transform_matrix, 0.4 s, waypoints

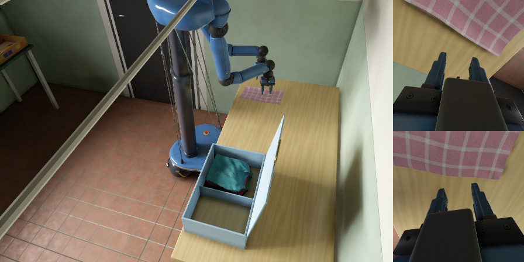R 446 -205 96, 1 0 -100, 94 -33 1, 46. L 493 -22 95, 0 0 -100, -94 33 0, 44. Base. Camera -509 -1739 1469, 18 69 -70, 95 -32 -7
right matrix: 0.331 0.943 0.006 0.446 0.943 -0.331 0.001 -0.205 0.003 0.005 -1.000 0.096; gripper: 0.046
left matrix: -0.329 -0.944 -0.003 0.493 -0.944 0.329 0.002 -0.022 -0.001 0.003 -1.000 0.095; gripper: 0.044
base: 0.000 0.000 0.000

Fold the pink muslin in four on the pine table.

right matrix: 0.624 0.782 0.000 0.410 0.782 -0.624 0.002 -0.186 0.002 -0.001 -1.000 0.088
left matrix: -0.623 -0.782 0.000 0.506 -0.782 0.623 0.002 -0.064 -0.001 0.002 -1.000 0.087; gripper: 0.047
